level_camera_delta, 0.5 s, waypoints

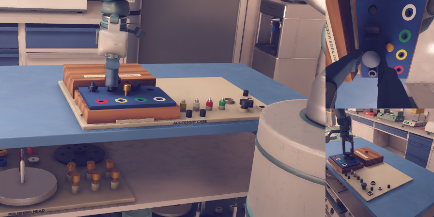R -107 368 1248, 0 100 0, 9 0 -100, 43. Base. Camera 455, 3 33 94, 100 -8 0

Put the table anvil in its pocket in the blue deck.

R499515500500500500490 B500500500
